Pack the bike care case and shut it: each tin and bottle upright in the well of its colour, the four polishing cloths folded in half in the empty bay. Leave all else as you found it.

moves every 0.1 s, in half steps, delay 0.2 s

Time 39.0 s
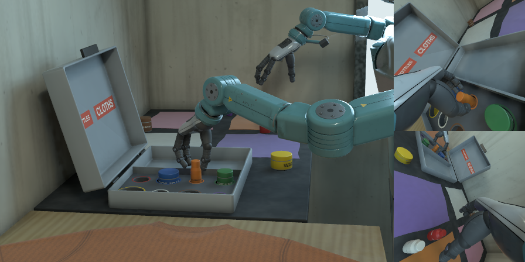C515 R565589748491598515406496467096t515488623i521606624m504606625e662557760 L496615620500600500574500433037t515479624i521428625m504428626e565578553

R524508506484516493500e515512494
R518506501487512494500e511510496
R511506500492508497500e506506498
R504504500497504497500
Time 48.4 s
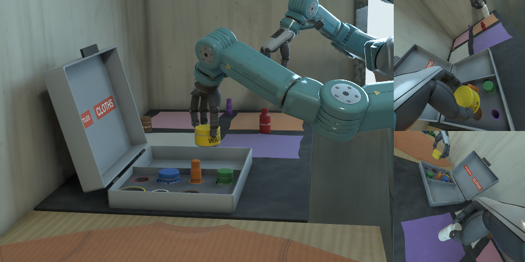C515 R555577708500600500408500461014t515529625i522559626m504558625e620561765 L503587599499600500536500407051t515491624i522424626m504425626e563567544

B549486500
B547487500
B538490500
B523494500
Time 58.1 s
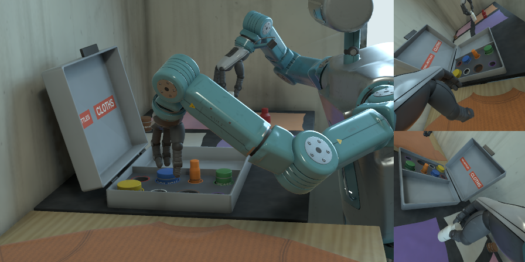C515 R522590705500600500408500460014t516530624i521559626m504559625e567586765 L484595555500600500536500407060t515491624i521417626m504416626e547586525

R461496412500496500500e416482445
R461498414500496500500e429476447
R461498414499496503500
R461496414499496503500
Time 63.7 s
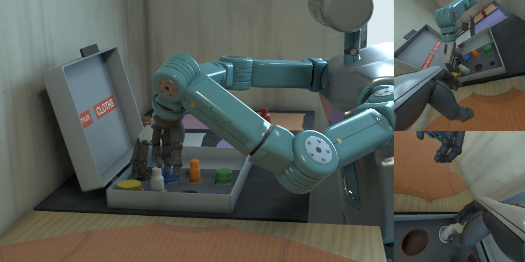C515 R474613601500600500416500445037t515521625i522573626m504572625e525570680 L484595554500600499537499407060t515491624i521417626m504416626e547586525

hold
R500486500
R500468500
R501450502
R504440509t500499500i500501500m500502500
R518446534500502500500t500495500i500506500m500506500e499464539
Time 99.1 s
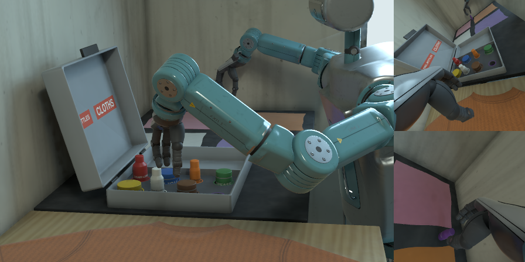C515 R527610817500600501431499573044t515517624i521576625m504576625e609580772 L484595554500600499537499407060t515491624i521417626m504416626e547586525

R500502500
R501508502
R501516504498500501500
R501526504
R501534504
R501528502
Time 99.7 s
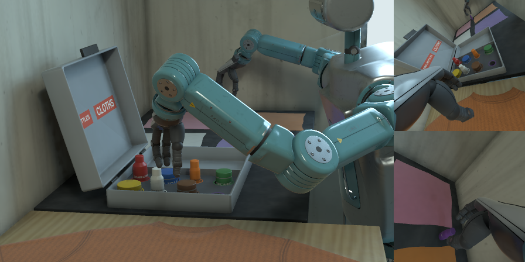C515 R527613817500600500431500573044t515517624i521576625m504576625e609580772 L484595554500600499537499407060t515491624i521417626m504416626e547586525

R500518500
R500510500
hold
hold
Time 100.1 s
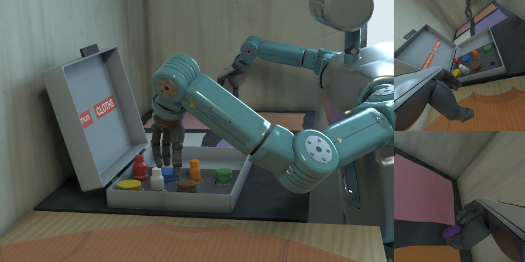C515 R527618817500600500431500573044t515517624i521576625m504576625e610580771 L484595554500600499537499407060t515491624i521417626m504416626e547586525

hold
Rt500505500i500495500m500495500
hold
Rt500505500i500495500m500495500
Rt500505500i500495500m500495500
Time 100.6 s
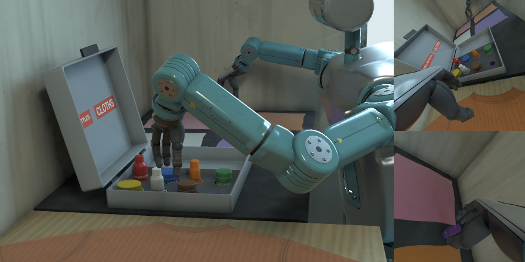C515 R527618817500600500431500573038t515520625i521573625m504573625e610580771 L484595554500600499537499407060t515491624i521417626m504416626e547586525

Rt500504500i500495500m500495500
Rt500504500i500495500m500495500
Rt500505500i500495500m500495500
Rt500505500i500495500m500495500
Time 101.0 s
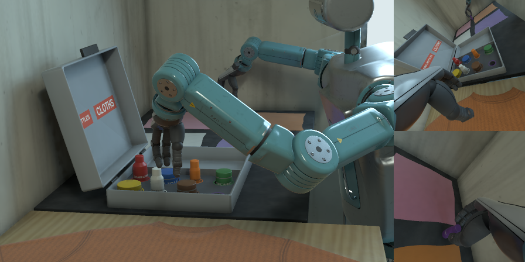C515 R527618817500600500431500573027t515525625i521567625m504567625e610580771 L484595554500600499537499407060t515491624i521417626m504416626e547586525

Rt500505500i500494500m500495500
Rt500505500i500494500m500495500
Rt500505500i500494500m500495500
Rt500505500i500494500m500495500
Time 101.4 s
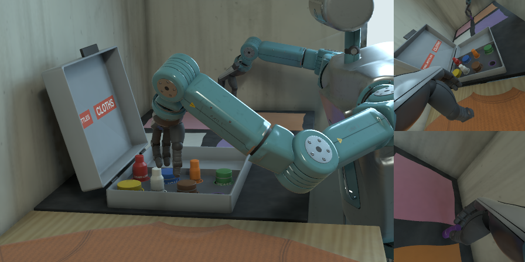C515 R527618817500600500431500573015t515530625i521560626m504561625e610580771 L484595554500600499537499407060t515491624i521417626m504416626e547586525

Rt500501500i500499500m500495500
Rt500505498i500497498m500499499
Rt500509497i500495498
Rt501512496i500494497m500499498
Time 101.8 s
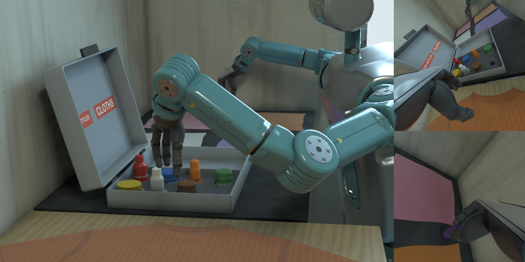C515 R527618817500600500431500573012t515531625i521558626m504558626e610580771 L484595554500600499537499407060t515491624i521417626m504416626e547586525

Rt501510497i500494498
Rm500496499
Ri499494498
hold
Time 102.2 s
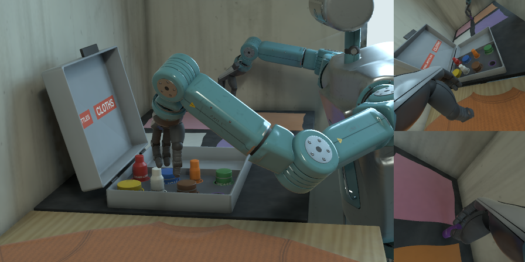C515 R527618817500600500431500573010t515533624i522557625m504559625e610580771 L484595554500600499537499407060t515491624i521417626m504416626e547586525

hold
R501486497
R500470496t501510498i499493498m501496498
R498452494e488504503
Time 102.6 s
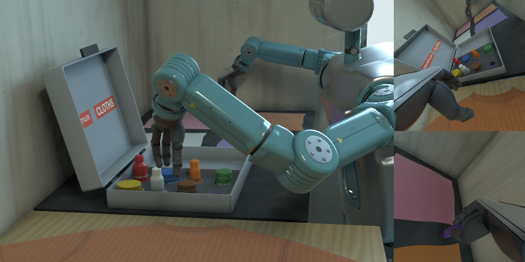C515 R527617817500600500431500573010t516533624i521557625m504559626e610580771 L484595555500600499537499407060t515491624i521417626m504416626e547586525

R496438491t501510497
R496428478499498498500
R494428459499494498500
R494448436500486500500
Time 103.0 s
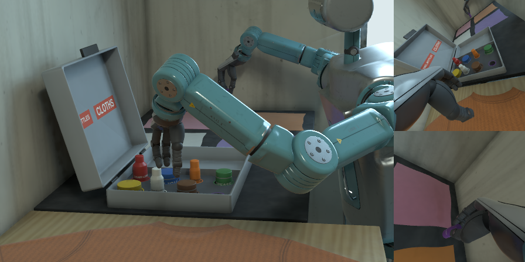C515 R526605815500600500431500572010t516533624i521557625m504559625e607580772 L484595555500600499536499407060t515491624i521417626m504416626e547586525

R493474417500478500500
R491490409500476500500
R491496407499478498500
R491498407499478498500
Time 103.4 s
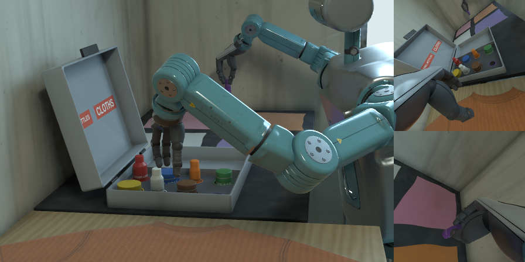C515 R525597798500600500422500562010t516533624i521557625m504559625e609580772 L484595554500600499537499407060t515491624i521417626m504416626e547586525

R491498407498476501500e500506500
R491496407498476501500e494506500
R491496407498478501500e492502501
R491496407497478499500
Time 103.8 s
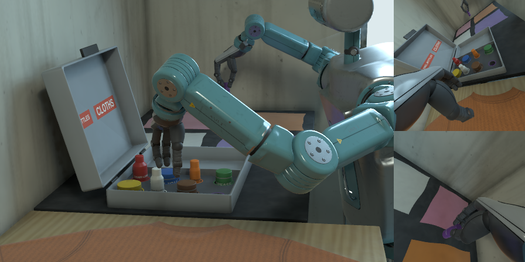C515 R523596778500600500412500548010t516533624i521557625m504559625e609581772 L484595555500600499537499407060t515491624i521417626m504416626e547586525

R491496407499478498500
R491496407500476500500
R491496407498476501500
R491494407498478501500
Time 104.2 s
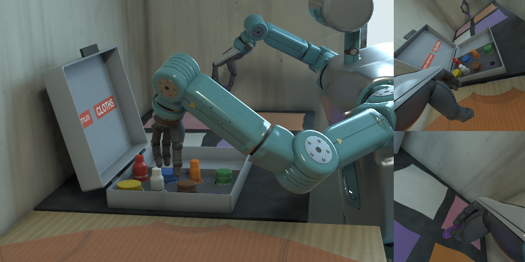C515 R521596758500600501405500533010t516533624i521557625m504559625e606579772 L484595554500600499537499407060t515491624i521417626m504416626e547586525

R491496407497478499500
R491496407499476498500
R491496407500476500500
R491496407498478501500
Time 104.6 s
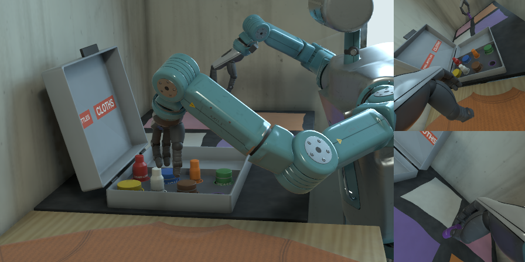C515 R519595738501600500401501516010t516533624i521557625m504559625e598576772 L484595554500600499537499407060t515491624i521417626m504416626e547586525

R493496406498478501500
R491496407500478500500
R491496407500478500500e434472486 Le500500500
R493498406498482501500
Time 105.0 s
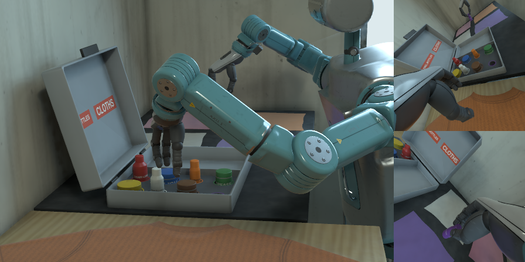C515 R518594717500600500400500500010t516533624i521557625m504559625e585572771 L484595554500600499537499407060t515491624i521417626m504416626e547586525

R493498406498486501500
R493500406499488498500
R493500406500488500500
R493500408498488501500
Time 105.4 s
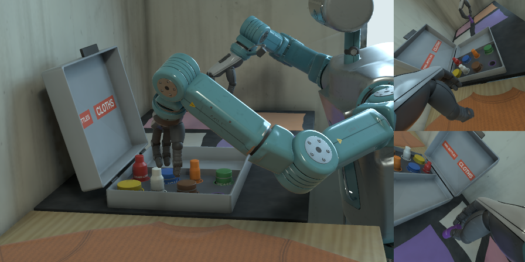C515 R516593697501600500401501488010t516533624i521557625m504559625e568566765 L484595555500600499537499407060t515491624i521417626m504416626e547586525

R493500408498488501500e428472449
R493500406500488500500e428468438
R493500406500488500500e433470434
R493498406498488501500
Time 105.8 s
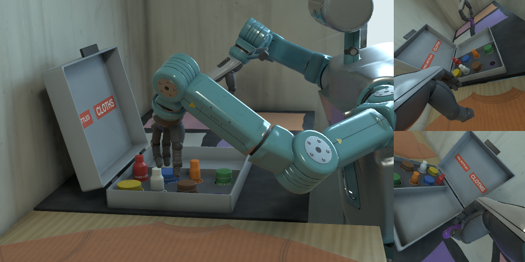C515 R515593677500600500402501479010t516533624i521557625m504559625e552559753 L484595555500600499537499407060t515491624i521417626m504416626e547586525

R493498408498488501500
R493500406498488501500
R493500406500488500500
R493500406500488500500e461482423
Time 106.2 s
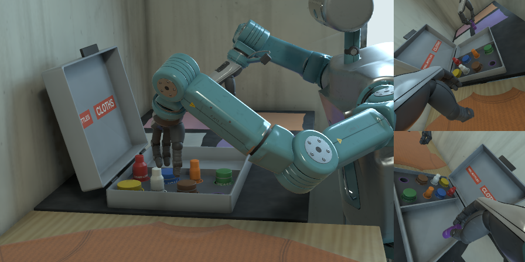C515 R513593656500600500404500470010t516533624i521557625m504559625e539555737 L484595554500600499537499407060t515491624i521417626m504416626e547586525

R493500408498488501500
R493500408498488501500
R493500406498488501500
R493500406498488501500
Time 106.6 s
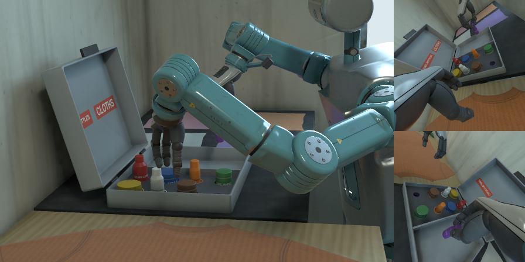C515 R512593636501600500407501462010t516533624i521557625m504559625e531552719 L484595554500600499537499407060t515491624i521417626m504416626e547586525

R493500408500488500500
R493500408500488500500t500510498m500495498e491498418
R493500406498488501500e497496422
R493500406499488503500
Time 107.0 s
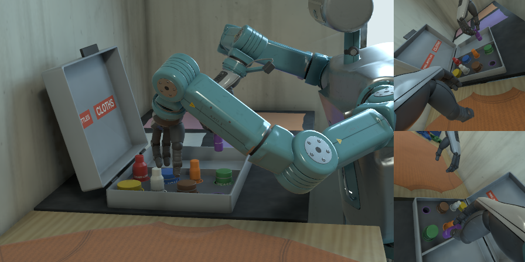C515 R511593616501600500411501454010t516533624i521557625m504558625e528552701 L484595554500600499536499407060t515491624i521417626m504416626e547586525

R494504410499488503500
R495524422498490501500e506508433
R495546439498492501500e504514451
R496556467e499520475
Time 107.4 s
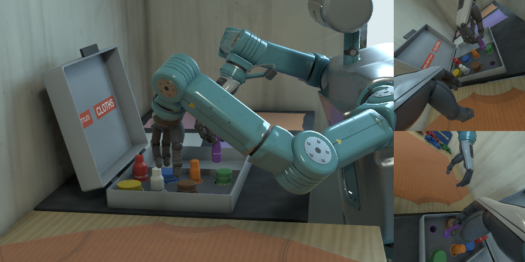C515 R509596597501600500415501447010t515533625i521557625m504558625e529553684 L484595554500600499537499407060t515491624i521417626m504416626e547586525

R498556490
R500544500
R501526502
R501514502
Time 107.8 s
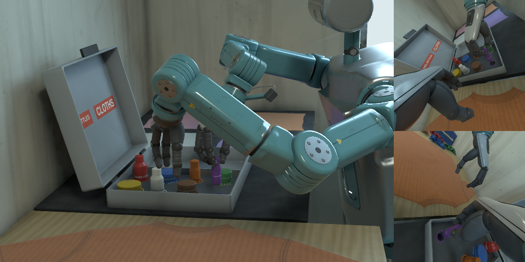C515 R509607593500600500416500445010t515533625i521557625m504558625e528557680 L484595555500600499536499407060t515491624i521417626m504416626e547586525

hold
hold
hold
R500504500
R502510499
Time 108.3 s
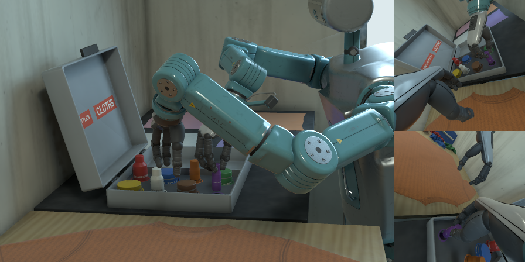C515 R509608593500600500416500445010t515533625i521557625m504558625e528558680 L484595554500600499537499407060t515491624i521417626m504416626e547586525

R502516499
R502516499
R500516500
R500516500
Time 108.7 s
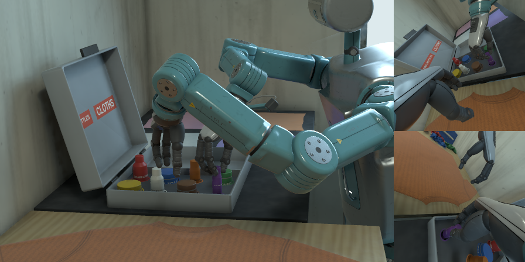C515 R509611593500600500416500445010t515533625i521557625m504558625e527560680 L484595554500600499537499407060t515491624i521417626m504416626e547586525

R500516500
R500514500
R500512500
R500510500t499511496i500494498m500496498e496516501
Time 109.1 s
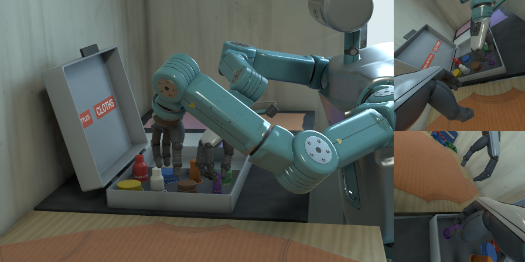C515 R509614593500600500416500445010t515533625i521557625m504558625e527562680 L484595554500600499537499407060t515491624i521417626m504416626e547586525

R500506500
hold
hold
Rt500508498i500496498m501496498
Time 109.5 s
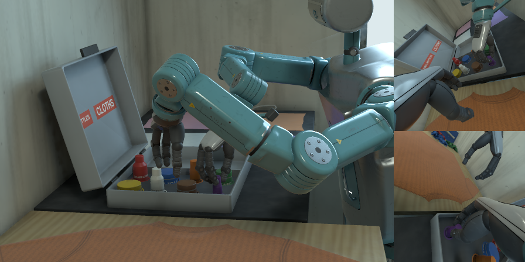C515 R509616593500600500416500445010t515533624i521557625m504559625e526564680 L484595554500600499537499407060t515491624i521417626m504416626e547586525

Rt500503499i500499499m500499499
Rt500499500i500501500m500501500
Rt500499500i500501500m500501500
Rt500498500i500502500m500502500
